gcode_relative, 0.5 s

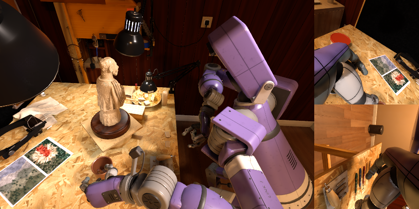R 219 184 956, 42 68 -60, -89 42 -15, 30, tips 15 16 125, 15 78 125, 6 44 74, -10 40 66. L 269 571 1079, 81 -17 -57, -12 -98 12, 29, tips 15 -16 125, 15 -77 126, 6 -43 74, -10 -40 66. Camera -9 615 1550, 54 -54 -65, -68 -73 4

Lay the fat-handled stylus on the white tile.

M2
